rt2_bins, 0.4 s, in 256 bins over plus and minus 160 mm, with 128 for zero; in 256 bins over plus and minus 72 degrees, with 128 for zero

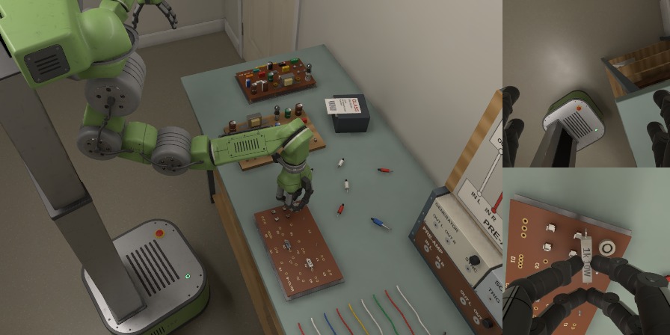R 406 -443 88, 1 -11 -99, 100 4 0, 5, tips 18 -9 147, 18 12 147, -18 6 146, -18 -6 146. L 441 447 191, 0 0 -100, 80 -60 0, 126, tips 18 74 147, 18 -74 147, -18 -74 147, -18 74 147. Base. Camera -103 -962 1124, 36 52 -77, 82 -58 -1

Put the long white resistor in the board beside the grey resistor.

0 103 87 117 128 128 103 255 128 128 128 128 128 128 128 128 128 128 128 128 128 128 128 128 128 128 0 128 128 128 128 128 128 128 128 128 128 128 128 128 128 128
